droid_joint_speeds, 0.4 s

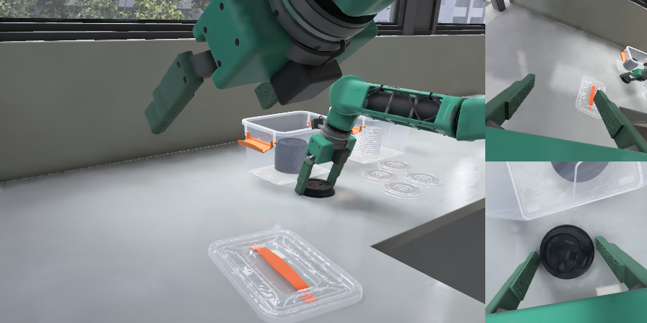R joints 47 -15 32 73 24 -84 26, 330 -598 914, 21 -24 -95, -75 -66 0, 98. L joints -1 -42 79 77 69 -93 166, 495 75 1240, 49 -65 -59, -76 -65 8, 104. Torso joints 504. Base. Camera 448 476 1321, 6 -95 -31, -100 -7 3

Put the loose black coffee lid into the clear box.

[0.00, -0.01, -0.01, 0.01, -0.01, 0.02, -0.03, 0.17, 0.00, -0.01, 0.00, 0.00, 0.00, 0.00, 0.00, 0.00, 0.000, 0.000, 0.000, 0.000]
